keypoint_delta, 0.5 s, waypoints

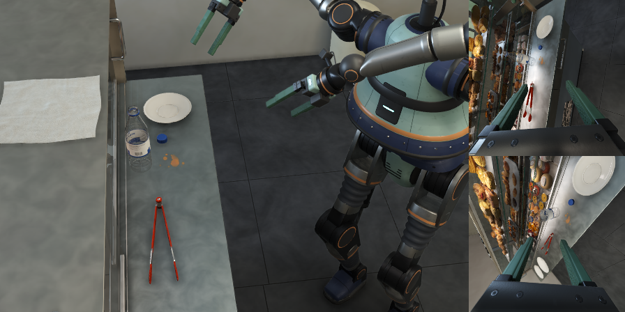R -94 1038 1541, -53 68 -50, 66 70 26, 56. L 113 1088 1331, -68 70 23, 73 60 33, 80. Camera 1352, -1 69 73, 100 1 0

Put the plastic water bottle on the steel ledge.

R437535449533496463439484542 L444609473423406560481438469
